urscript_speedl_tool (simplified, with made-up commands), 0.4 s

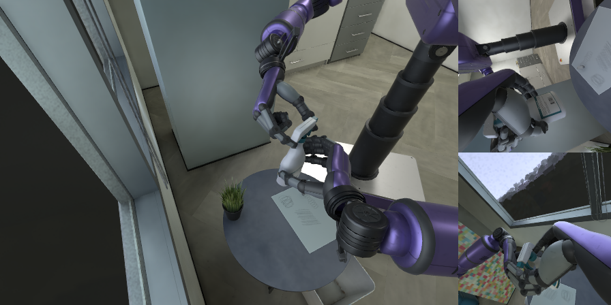R 208 505 516, 62 43 -66, -76 14 -63, 39, tips 27 37 218, 27 128 220, 11 76 130, -17 70 116, -38 68 104. L 212 630 483, -57 46 69, -77 0 -64, 93, tips 26 -23 218, 37 -142 220, 8 -144 220, -22 -134 212, -48 -140 191. Camera 1413, -3 75 66, 100 4 0

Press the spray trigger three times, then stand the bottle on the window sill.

right: speedl(in_tool([0.002, 0.006, -0.001, 0.00, 0.00, 0.00]), a=5)
right: rq_move(226)
right: set_thumb([0.002, 0.034, -0.008])
right: set_index([0.005, -0.041, -0.008])
right: set_middle([0.000, 0.000, -0.013])
right: set_ring([0.000, 0.003, -0.010])
right: set_little([0.002, 0.002, -0.010])
left: speedl(in_tool([0.000, 0.000, 0.000, 0.00, 0.00, 0.00]), a=5)
left: rq_move(136)
left: set_thumb([0.000, 0.000, 0.000])
left: set_index([0.000, 0.000, 0.000])
left: set_middle([0.000, 0.000, 0.000])
left: set_ring([0.000, 0.000, 0.000])
left: set_little([0.000, 0.000, 0.000])
